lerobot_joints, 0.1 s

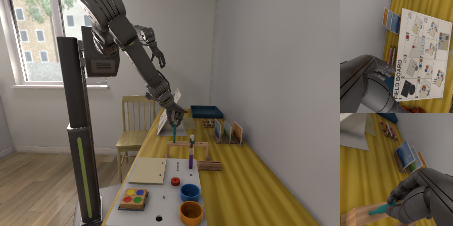R joints 29 105 -82 121 7 -5 69, 311 -421 165, 1 -1 -100, 95 33 0, 4, tips 13 30 104, 19 44 105, 4 50 105, -8 33 49, -18 33 44. L joints 133 37 -113 128 -84 68 -155, 403 101 440, 6 47 -88, -56 74 36, 81, tips 13 10 103, 18 -89 104, 3 -90 105, -11 -90 102, -24 -88 86. Torso joints 848. Base. Camera 20 -1077 406, 37 89 -25, 92 -38 0
{"right_j1.pos": 28.9, "right_j2.pos": 104.8, "right_j3.pos": -81.7, "right_j4.pos": 120.8, "right_j5.pos": 7.1, "right_j6.pos": -5.3, "right_j7.pos": 69.4, "right_grip.pos": 5, "right_thumb_x.pos": 13.3, "right_thumb_y.pos": 30.4, "right_thumb_z.pos": 103.8, "right_index_x.pos": 19.5, "right_index_y.pos": 43.7, "right_index_z.pos": 105.0, "right_middle_x.pos": 4.4, "right_middle_y.pos": 49.8, "right_middle_z.pos": 105.4, "right_ring_x.pos": -7.8, "right_ring_y.pos": 33.2, "right_ring_z.pos": 49.3, "right_little_x.pos": -17.7, "right_little_y.pos": 32.7, "right_little_z.pos": 44.3, "left_j1.pos": 132.7, "left_j2.pos": 36.9, "left_j3.pos": -113.0, "left_j4.pos": 127.8, "left_j5.pos": -83.7, "left_j6.pos": 68.0, "left_j7.pos": -155.0, "left_grip.pos": 100, "left_thumb_x.pos": 12.7, "left_thumb_y.pos": 10.4, "left_thumb_z.pos": 103.3, "left_index_x.pos": 17.7, "left_index_y.pos": -89.0, "left_index_z.pos": 104.3, "left_middle_x.pos": 3.3, "left_middle_y.pos": -89.5, "left_middle_z.pos": 105.2, "left_ring_x.pos": -10.5, "left_ring_y.pos": -90.1, "left_ring_z.pos": 102.1, "left_little_x.pos": -23.6, "left_little_y.pos": -87.9, "left_little_z.pos": 85.7, "t1.pos": 848.0, "forward.pos": 0.0, "left.pos": 0.0, "turn_left.pos": 0.0}

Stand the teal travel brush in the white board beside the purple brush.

{"right_j1.pos": 33.5, "right_j2.pos": 114.7, "right_j3.pos": -81.4, "right_j4.pos": 129.7, "right_j5.pos": 8.2, "right_j6.pos": -8.8, "right_j7.pos": 70.7, "right_grip.pos": 0, "right_thumb_x.pos": 13.4, "right_thumb_y.pos": 40.1, "right_thumb_z.pos": 100.7, "right_index_x.pos": 18.8, "right_index_y.pos": 41.4, "right_index_z.pos": 104.3, "right_middle_x.pos": 4.9, "right_middle_y.pos": 43.0, "right_middle_z.pos": 102.3, "right_ring_x.pos": -8.8, "right_ring_y.pos": 34.2, "right_ring_z.pos": 48.5, "right_little_x.pos": -17.7, "right_little_y.pos": 33.7, "right_little_z.pos": 43.5, "left_j1.pos": 132.7, "left_j2.pos": 37.0, "left_j3.pos": -112.9, "left_j4.pos": 127.9, "left_j5.pos": -83.7, "left_j6.pos": 68.0, "left_j7.pos": -154.9, "left_grip.pos": 100, "left_thumb_x.pos": 12.7, "left_thumb_y.pos": 10.4, "left_thumb_z.pos": 103.3, "left_index_x.pos": 17.7, "left_index_y.pos": -89.0, "left_index_z.pos": 104.3, "left_middle_x.pos": 3.3, "left_middle_y.pos": -89.5, "left_middle_z.pos": 105.2, "left_ring_x.pos": -10.5, "left_ring_y.pos": -90.1, "left_ring_z.pos": 102.1, "left_little_x.pos": -23.6, "left_little_y.pos": -87.9, "left_little_z.pos": 85.7, "t1.pos": 848.0, "forward.pos": 0.1, "left.pos": -0.1, "turn_left.pos": 0.0}
